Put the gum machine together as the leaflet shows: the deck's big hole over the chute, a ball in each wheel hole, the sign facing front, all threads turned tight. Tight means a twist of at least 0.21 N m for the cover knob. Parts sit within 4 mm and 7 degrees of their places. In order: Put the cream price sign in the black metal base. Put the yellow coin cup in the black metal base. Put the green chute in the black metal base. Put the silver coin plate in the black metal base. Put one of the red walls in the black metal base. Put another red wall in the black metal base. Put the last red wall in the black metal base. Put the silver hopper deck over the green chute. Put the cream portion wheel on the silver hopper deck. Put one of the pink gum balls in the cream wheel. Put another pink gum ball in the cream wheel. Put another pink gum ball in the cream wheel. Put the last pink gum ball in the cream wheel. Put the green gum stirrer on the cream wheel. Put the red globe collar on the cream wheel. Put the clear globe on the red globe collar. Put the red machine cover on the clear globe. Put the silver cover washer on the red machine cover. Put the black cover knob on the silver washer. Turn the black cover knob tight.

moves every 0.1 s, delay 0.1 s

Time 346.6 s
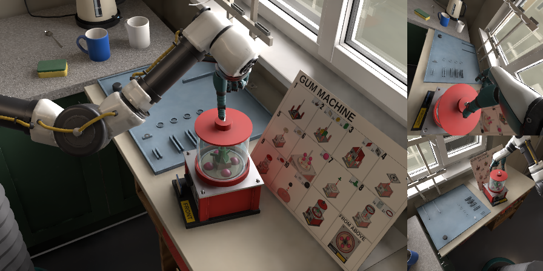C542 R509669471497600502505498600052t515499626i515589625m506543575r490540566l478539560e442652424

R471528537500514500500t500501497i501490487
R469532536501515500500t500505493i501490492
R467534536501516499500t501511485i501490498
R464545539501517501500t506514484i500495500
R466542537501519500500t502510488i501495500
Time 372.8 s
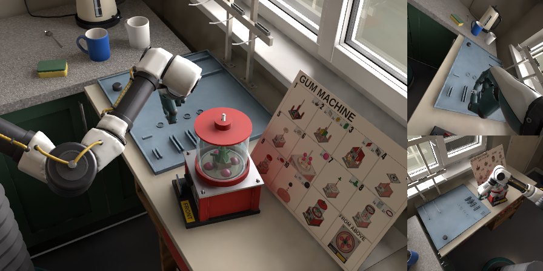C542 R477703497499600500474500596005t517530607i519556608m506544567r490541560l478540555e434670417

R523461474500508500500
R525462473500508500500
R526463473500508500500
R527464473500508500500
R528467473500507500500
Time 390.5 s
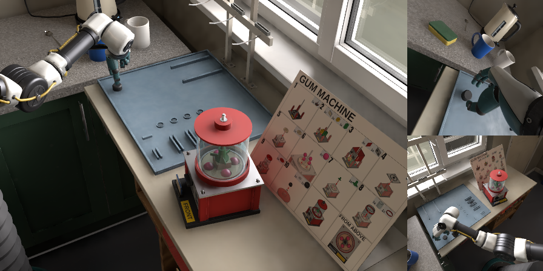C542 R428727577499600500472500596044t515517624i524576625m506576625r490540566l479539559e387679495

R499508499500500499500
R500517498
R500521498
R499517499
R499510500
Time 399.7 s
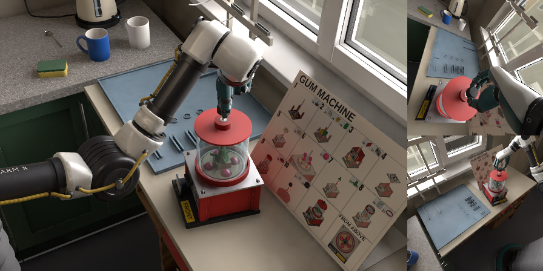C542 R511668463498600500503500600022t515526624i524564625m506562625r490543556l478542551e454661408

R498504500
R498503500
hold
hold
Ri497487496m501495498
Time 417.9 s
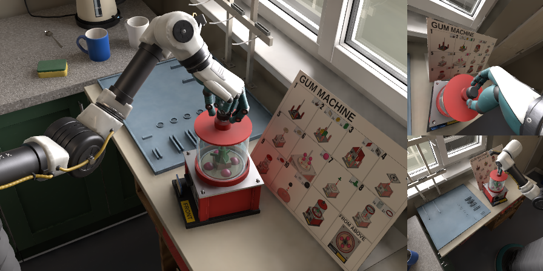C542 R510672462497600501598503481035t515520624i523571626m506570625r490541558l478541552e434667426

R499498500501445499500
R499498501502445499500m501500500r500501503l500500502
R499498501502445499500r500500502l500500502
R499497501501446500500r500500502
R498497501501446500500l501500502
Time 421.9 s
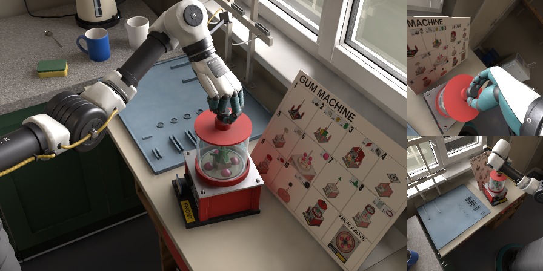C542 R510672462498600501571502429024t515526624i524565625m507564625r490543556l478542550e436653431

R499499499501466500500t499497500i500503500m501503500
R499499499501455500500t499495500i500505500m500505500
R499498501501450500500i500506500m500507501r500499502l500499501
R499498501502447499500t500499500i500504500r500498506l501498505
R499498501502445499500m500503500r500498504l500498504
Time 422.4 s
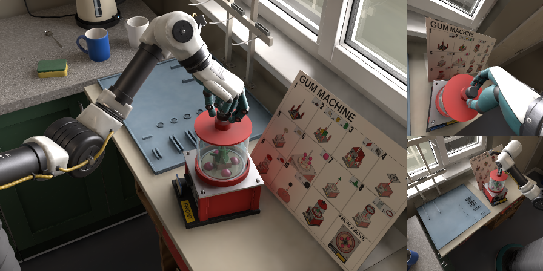C542 R510672462497600501599503490035t515520625i524571625m507570625r490543557l478541551e434670424

R499498500501445499500r500498506l501498506
R499498501501446499500r500499505
R499498501502446499500r500499505l501500504
R499498501502445500500r500500502l500500502
R498497501502445500500r500500501
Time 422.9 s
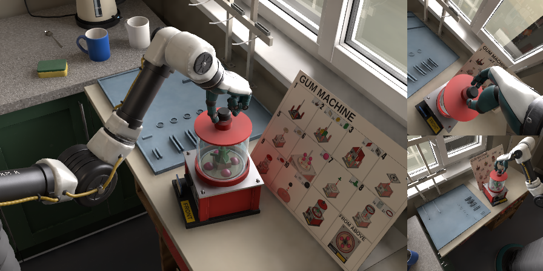C542 R511673462498600500573501569035t515521625i524572625m507572625r490540565l479539558e442674414

R498497501501445500500r500500501l500500501
R498497501502457500500
R498497500502476501500
hold
hold
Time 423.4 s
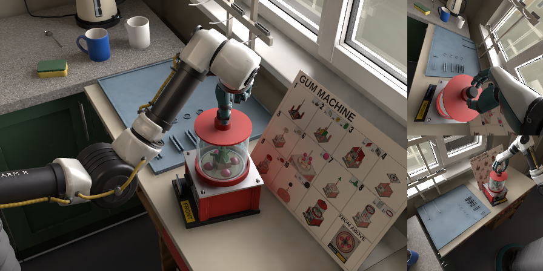C542 R511672463498600501504499600035t515521625i524572625m507572625r490540566l478539560e453664407

hold
Rt500506500i500495500m500496500
hold
Ri500495500m500496500
Rt499500500i500494500m500496501
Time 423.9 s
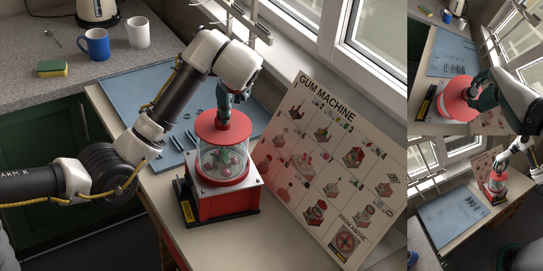C542 R511672462498600501503499600029t515525625i524568626m507569625r490540566l478539560e453664407

Ri500499500m500496501
Rm500495500
Rt500506499i499496499m500498499
Rt501514497i499492498m499496498r500500498l501500498
R498499500499504500500t501515496r500500497
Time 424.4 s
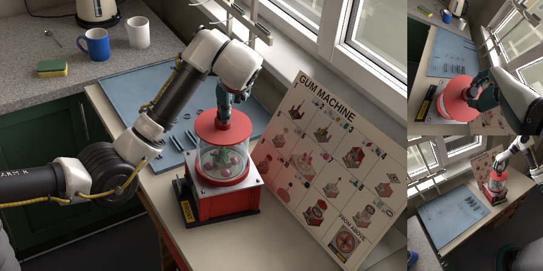C542 R511672463497600501503499600026t515525625i524566626m507565626r490540566l478539560e453664407

R498499500499522500500t501515496i499492498m500494497l501500497
R498499500499541500500t501515496i498491498r500500497
R498499499499553500500t502516496m500493497r500500497l501500497
R498499499498556500500t502518495i498490497m499492497
R499499499498556500500t503520494i498489497m499491497r500500497l500500498
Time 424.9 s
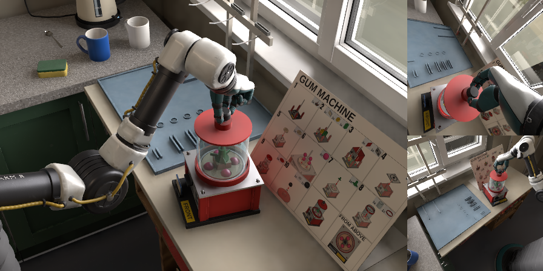C542 R511672462497600502556500583024t514526624i524565626m507565625r490540562l479539555e447672410

R499499499498556500500t503521494l500500498
R498499499498556500500r500501497l500500498
R498499499498556501500r500501497l500501498
R498499499498555501500
R498499499498554500500
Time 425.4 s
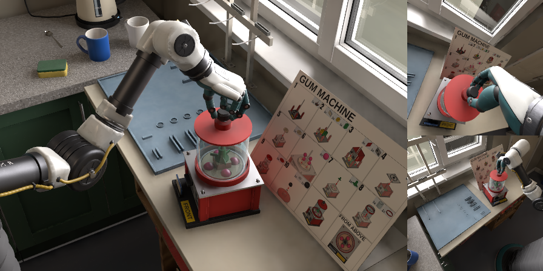C542 R510672462497600502600503500024t515526624i524565626m506565625r490541558l479540552e435671423

R497499499498550500500r500501499l500501499
R497499499498547501500
R498499499498536501500
R498499498499520500500r500501499l500501499
hold
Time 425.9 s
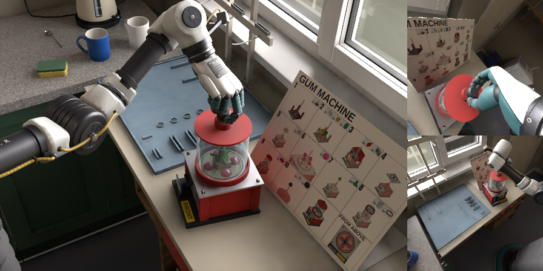C542 R510672462498600501572502431024t515526625i524565626m506564625r490542557l478541551e436654430

hold
hold
R498499499500497501500t500512497i499494498m500496498
R498499499500493501500t500501500i500499500m500499500
R499499499501480500500t500498500i500502500m500502500
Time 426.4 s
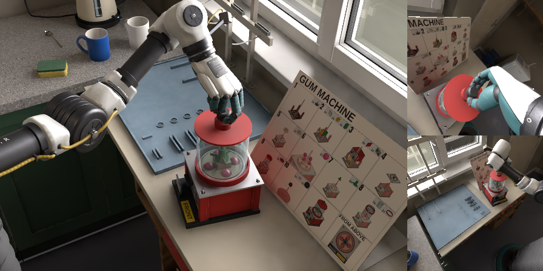C542 R510672462498600500571502430024t516525625i524565625m506564625r490542556l478542550e436653431

R499499499501466500500t500496500i500504500m500504500
R499499500501455500500t499496500i500507500m500507500r500499502l500499501
R499498500502449499500r500499504l500499503
R499498501502446499500t499500500i500503500r500497505l501498506
R499498500501445499500r500499506l500499504
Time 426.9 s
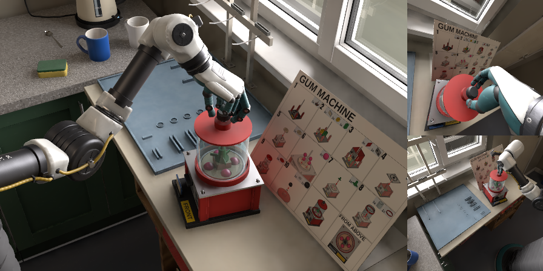C542 R510673462497600501599503490036t516520625i524572626m506571625r490541559l478541552e434667426

R499498501501446499500
R499498501502445499500r500501503l500500502
R499497501502445499500r500500502
R499497501501446500500r500500502
R499497501501445500500r500500502l501500502
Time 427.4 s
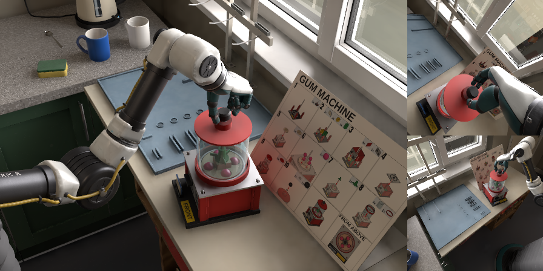C542 R511673462498600500566501575035t515521625i524572626m506571625r490540564l478540557e442674414

R498497501502445500500
R498497500502457500500
R498497500502477501500l500499501
R497498500
hold
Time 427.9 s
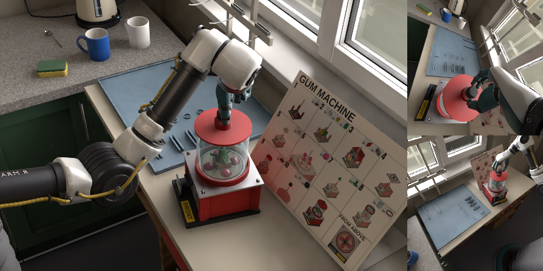C542 R511672463498600501503499600035t515522625i524572626m506571625r490540566l479539559e453664407

hold
Rt500506500i500494500m500495500
hold
Rt500506500i500494500
Rt500501499i500494499m500495500
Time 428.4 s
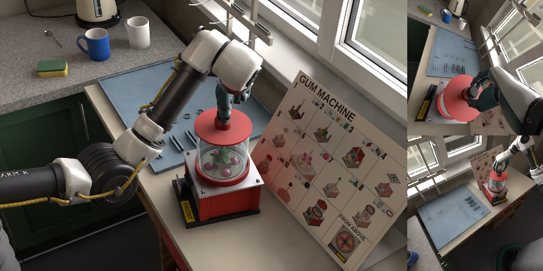C542 R511672462497600501503499600027t515525625i524567626m506567625r490540566l479539560e453664407

Ri500499499
Rt500506498i499497499m500499499
Rt501515497i499495499m500497498r500500498l500500498
Rt502521495i499491498m500494497r500500497l501500497
R498498500500503499500t501517496i499492498m500495498
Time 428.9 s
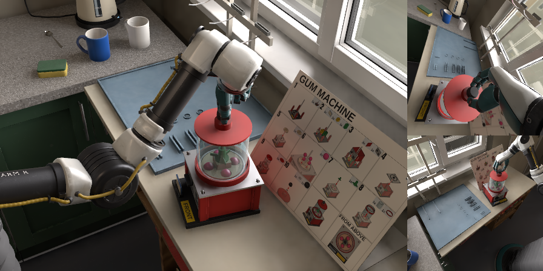C542 R511672462497600501503499600025t515526624i524566625m506566625r490540565l478539559e453664407

R499498501499521500500m500494498r500500497l501501497
R499498501498541500500i498491498r500500497
R499498500499553500500t501517496m500493498l500500498
R498498500499556500500t502519494i498490497m500492497r500500497l500500498
R499499499499557500500t502521494i498489497l500500498
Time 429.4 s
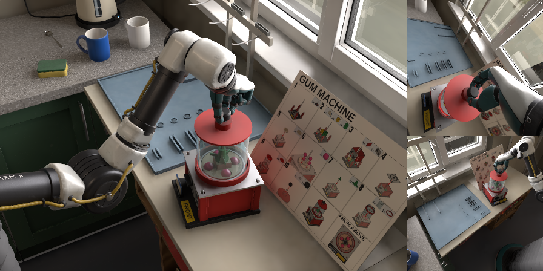C542 R510672462497600501564501577024t515527625i524565626m506566625r491540560l479539554e444673412

R499499499498556500500r500500497l500501498
R498499499498556500500m499492497r499501498l500501498
R498499499498556501500r499501498
R498499499498556501500
R498499499497555500500
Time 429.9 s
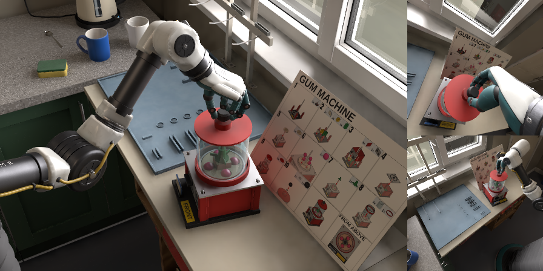C542 R510672462497600502600503500023t514527625i524565625m506565625r490541557l479541552e435671423

R498499499497550500500t503522493i499490497r500501499l500501499
R498499499498547500500
R498498499499536500500
R498498498500520500500
Rr500502499
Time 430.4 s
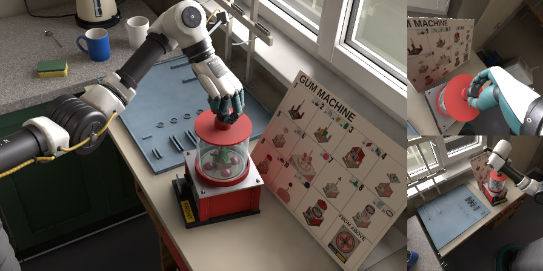C542 R510672462498600501572502430023t515527625i524565625m506565625r490542556l478542551e436654430

hold
hold
R498498499500498500500t502512497i499495499m500496499r500499500
R498498499500493500500t500501500i500499500m500499500
R498499499501479500500t500498500i500502500m500502500
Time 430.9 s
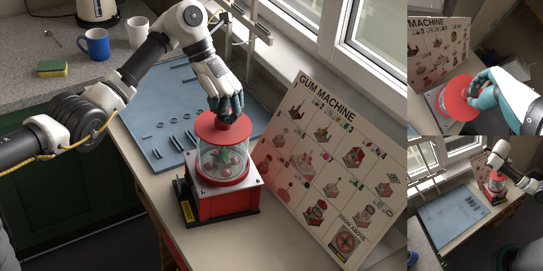C542 R510672462498600501571502430024t515526625i525565625m506565625r490543556l478542551e436653431

R499499499501465500500t499497500i500504500m500504500
R499499500501455500500t499495500i500506500m500507500r500499502l500499501
R499498500501450499500t499496499m500504500r500497503l500499503
R499498501501447499500t500498500i499503500r500499506l501498506
R499498500501446499500t500501500m500500501r500499504
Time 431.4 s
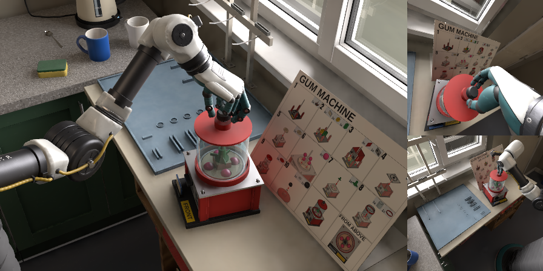C542 R510673462498600501599503490036t515520625i525571626m506571625r490540558l478541553e434667426

R499498500501445499500r500500503l500499502
R499498501502445499500r500500502l500500502
R499497501502445500500r500500502
R499497501501446500500m500501500r500500502l501499502
R499497501502446500500r500500502l500500502
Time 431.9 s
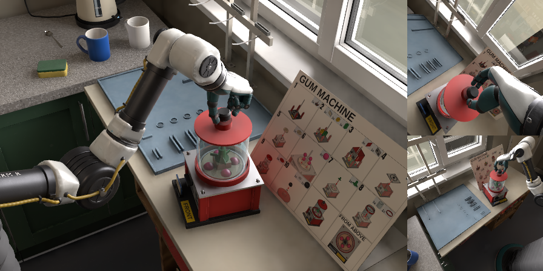C542 R511673462498600500565501576035t515522625i524572626m506571626r490540563l478539558e442674414

R498498501502445500500r500500502l500500502
R498498500502457500500
R498497500501477500500r500500501
R497497500501493501500
hold
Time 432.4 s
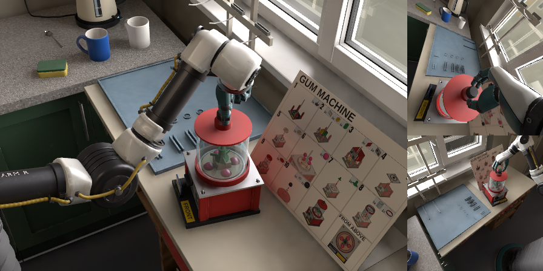C542 R511672463498600501503499600035t515522625i524572626m506572626r490540566l478539560e453664407

hold
Rt500506500i500494500m500494500
R499499500
Rt500506500i500494500m500494500
Rt500501500i500499500m500494500
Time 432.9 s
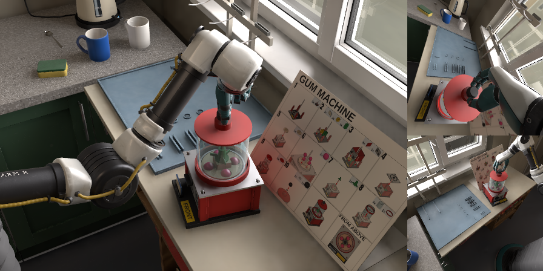C542 R511672462498600501503499600027t515525625i524568626m506567626r490540566l478539560e453664407

Rm500497499
Rt501510498i499495499m500496498l501500499
Rt501517496i499492498m500494497r500500497l501500497
Rt501512497i499494498m500496498
R498498500500503500500t501513496i499494498m500495498r500500497
R498499500499521500500t501515496i499493498m500494498r500500497l501500497
R498499500498541500500i499492498m500493497
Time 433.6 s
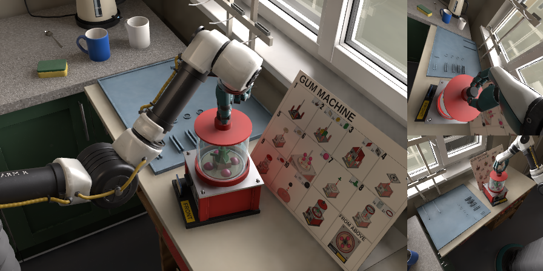C542 R511672462497600501505499600025t515527625i524567625m506566625r490540563l479539557e453664407

R498498500499554500500t501516496i499491498r500500497
R498498500499556500500t502518495m500492497r500500497l500500498
R498499500499556500500t503520494i498490498m500491497l500500498
R498499499498555500500t503522493i498490497r500501498
R498499499498556500500l500501498
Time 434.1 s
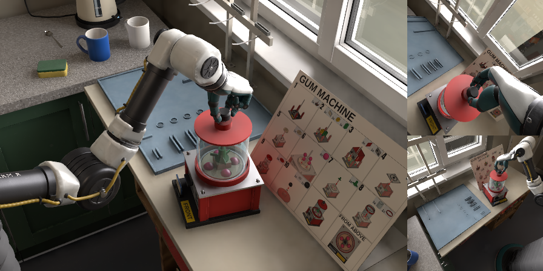C542 R511673462497600502577501563024t514527624i524566625m506565625r491540559l479539553e441674415

R498499500497556501500r499501499
R498499500498557501500
R498499500498556501500r499501499l500501499
R498499500498551500500
R498499500498547500500
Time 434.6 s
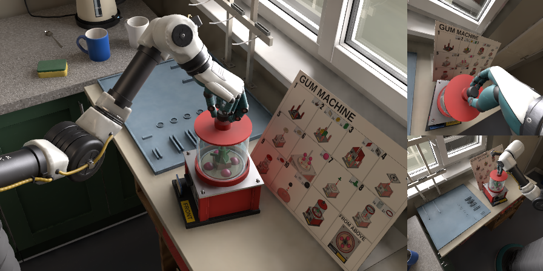C542 R510673462497600502596503472023t514527624i524565625m507565625r490541557l479540551e434666427

R498498500498536500500t505521493r500502499l500501500
R498498499499520500500
Rt505519495i498492498
Rt504516496i498493498m499494498
hold
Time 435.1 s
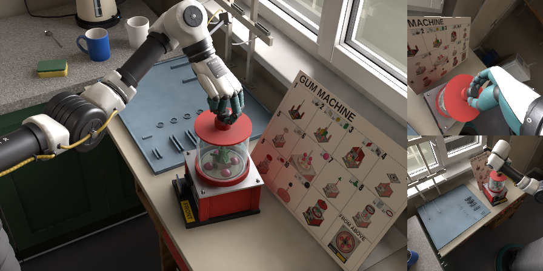C542 R510673462498600501570501429023t515527624i524565625m507565625r490543556l478542551e436653431

Rt502513497i499494499m500495499
R498498500500498501500t500505499i500498499m501498499
R498498500500495500500t500499500i500501500m501501500
R499499500501482500500t500497500i500503500m500503500
R499499500501468500500t500496500i500505500m500505500
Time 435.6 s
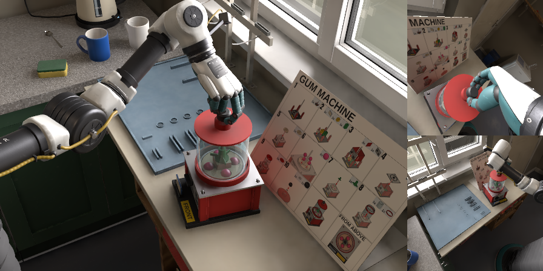C542 R510673462498600501572502431026t516525625i524566625m507565625r490543556l478542551e436653430

R499499500501458500500t499496500i500505500m500506500r500500503l500500502
R498498500501452499500i500503500m500504500r500499504l501498505
R498498499501448499500t499499500r500496505l500499503
R499498499501446499500t500501500r500498505l501498505
R500498500501446499500r500500504l500499504
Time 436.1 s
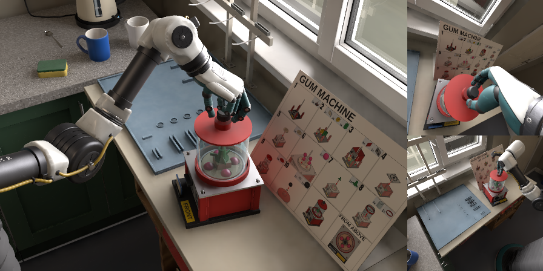C542 R510673462497600501600503496036t515521625i524572625m506572625r490541560l478540555e434670425

R499498501502445499500r500501503
R499498501502445500500r500500502
R498497501501444500500r500500502l501500501
R498497501501445500500
R498497501502445500500r500500501
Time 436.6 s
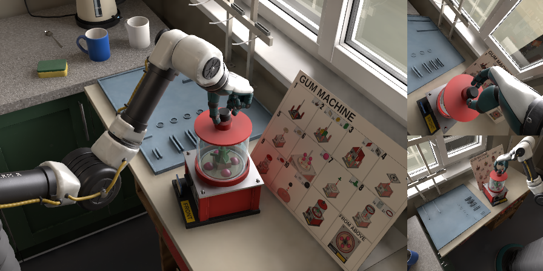C542 R511673462498600500561501579035t515522625i524572625m506572625r490541565l478539559e444673412

R498498500502454500500
R498497500502473500500
R498498500
hold
hold
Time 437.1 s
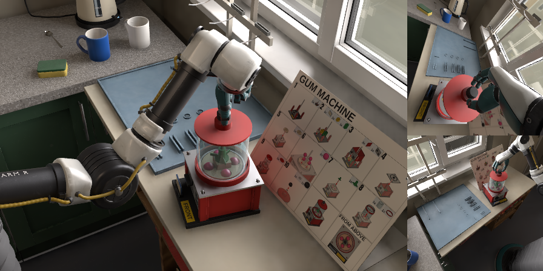C542 R511672463499600501503499600035t515522625i524572625m506572625r490541566l479539559e453664407

hold
Rt500505500i500497500m500496500
Rt500506500i500495500m500495500
Rt500506500m500495500
Rt500501500i500495500m500495500
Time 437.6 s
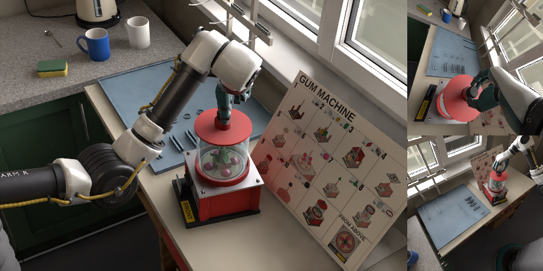C542 R511673463498600502503499600028t516525625i524568625m506568625r490541566l479539559e453664407

Ri499500500m500495500
Rt500505499i499498500m500499500
Rt501514497i499495499m500496498r500500498l500500499
Rt501518495i500493498m500495497r500500497l500500497
R498498500500501500500
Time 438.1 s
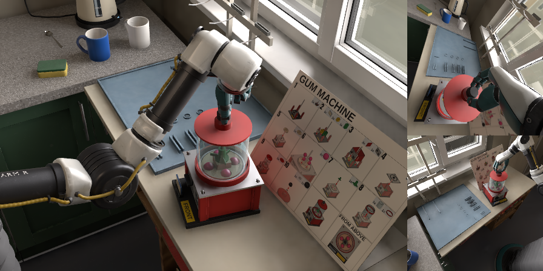C542 R511672463498600501503499600025t516526625i523567626m506566626r490541565l479539559e453664407

R498498500499517500500t501517495i499492498m499493497r500500497
R498498500499538501500m499492497r500500497l501501498
R498498500499552501500t501517495i498491497l501501498
R498498500499556500500t503519494i498490497m500492497r500500497l501501498
R498498500498556500500t503521494i498489497m500491497l500500498
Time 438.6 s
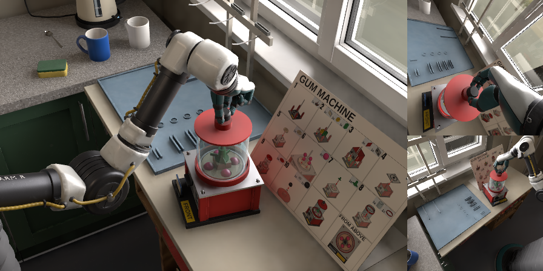C542 R511673462497600502553500585023t514528624i524567625m506565625r490541561l479540555e448672409

R498498500498556500500r500501497l500500498
R498498500498556500500l500500498
R498498500498557500500t505522493r500501498l500501498
R498499500498556500500
R498499500498556501500r499501499
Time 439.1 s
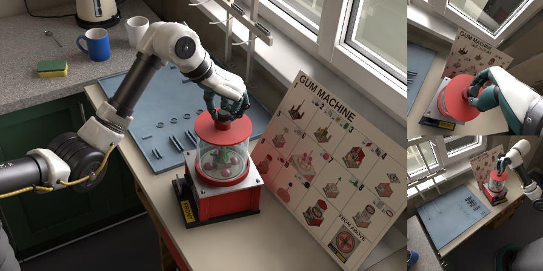C542 R510673462497600502600503504023t514528624i524566625m506565625r490541557l479541552e435672423

R498498500498552501500
R498498500498547500500
R498498500498539500500
R498498499499523500500
Rt505521493m500492497r500501499
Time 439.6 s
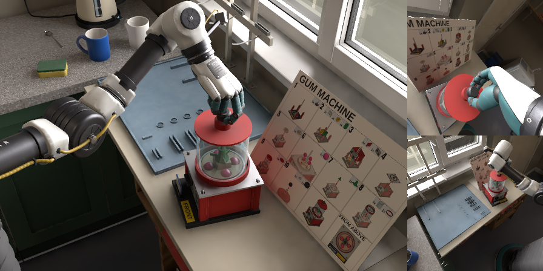C542 R510673462498600501571502430023t514528624i524566625m506564625r490542557l478541551e436653431

Rt504516496i498492498m500495498
hold
Rt503514496i499493498
R499498500500499500500t501507498i500497499m500498499
R499498500500497500500t499500500i500501500m500501500
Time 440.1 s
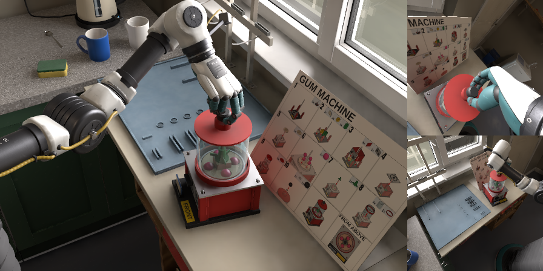C542 R510673462498600501571502429024t515527625i524567625m506564625r490543556l478541551e436653431

R499499500500485500500t500498500i500503500m500503500
R499499500501471500500t500496500i500505500m500505500
R499499500501460500500t500495499i500506500m500506500r500499502l500499502
R499498499501453499500i500502500r500498506l500498505
R498498499501449499500t500499500r500499505l500499504
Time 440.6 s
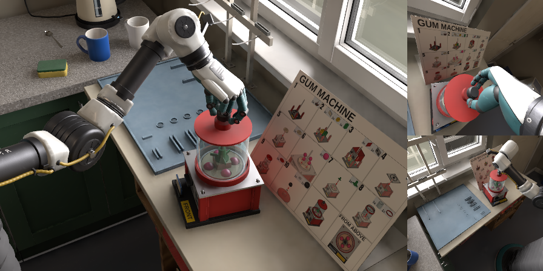C542 R511673462497600501594503465035t515522624i524572625m506570625r490542557l478541552e434663428

R498498500501446499500m501501500r500499503
R499498501501445499500r500500502l501500502
R499498501501444499500r500500502
R499498501501445499500r500500502l500500502
R499498501502445500500r500500502l500500502
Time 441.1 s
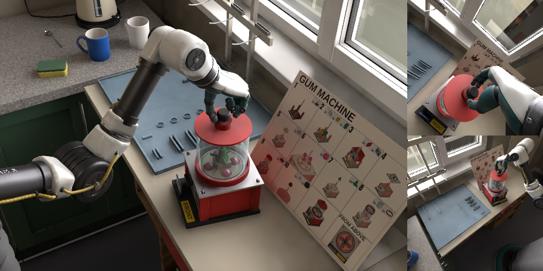C542 R511673462498600500583501556036t515521625i524572625m507572625r490541563l479540557e438674418

R499498501502445500500r500500502
R498497500501446500500r500500502
R498497500501450500500l501500501
R498497500502469501500r500499501
R498498500501488501500l500499501
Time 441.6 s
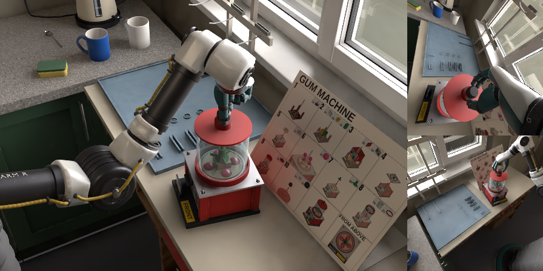C542 R511673463499600501508500600035t515521625i524572625m507572625r490541565l479540559e452666408

hold
hold
hold
Rt500502500
Rt500506500i500496501m500496501
hold
